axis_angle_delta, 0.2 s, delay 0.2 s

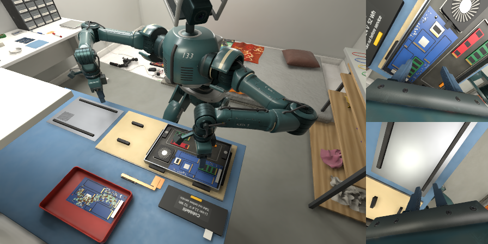R 401 -237 91, 1 0 -100, -51 -86 -1, 30. L 358 306 60, 0 1 -100, -73 -68 -1, 73. Base. Camera 688 481 637, -54 -42 -73, -62 78 0

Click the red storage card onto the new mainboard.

right position: 0.0 0.0 0.0
left position: -1.0 -4.9 0.0; rotation: -0.02 -0.01 1.00 27.8; gripper: 8.5
base: 0.0 0.0 0.0
